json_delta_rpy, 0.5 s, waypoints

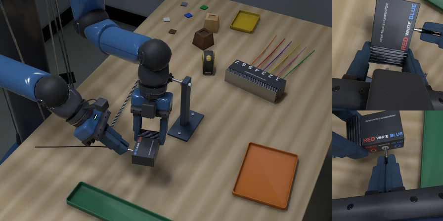R 485 251 121, 30 64 -70, 91 -42 0, 5. L 468 327 123, 25 -12 -96, -42 -91 0, 55. Base. Camera 1295 164 1025, -70 17 -69, 23 97 1

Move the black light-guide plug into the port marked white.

{"right": {"position": {"x": 2.8, "y": 6.6, "z": 0.1}, "grip": 0.00}, "left": {"position": {"x": -0.4, "y": 0.0, "z": 0.5}, "rotation": {"roll": 0.2, "pitch": 0.1, "yaw": -0.5}, "grip": 0.48}, "base": {"forward": 0.1, "left": 0.0, "turn_left": 0.0}}
